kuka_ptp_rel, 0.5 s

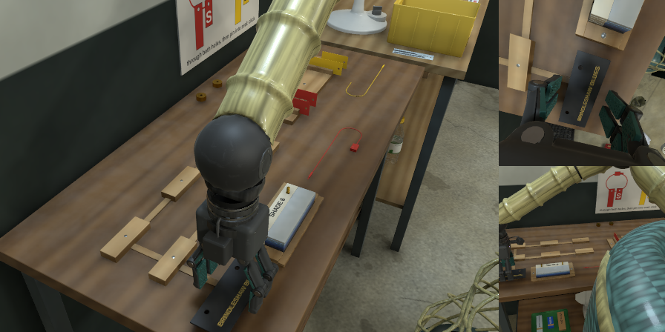R joints 116 -17 63 89 -61 -60 1, 542 380 41, 0 -1 -100, -100 0 0, 77. Torso joints 556. Camera 340 752 580, 35 -71 -61, -89 -46 3

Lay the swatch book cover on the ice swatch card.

PTP_REL {A1 -0.41, A2 -0.28, A3 -0.70, A4 0.00, A5 -0.26, A6 0.71, A7 0.10}
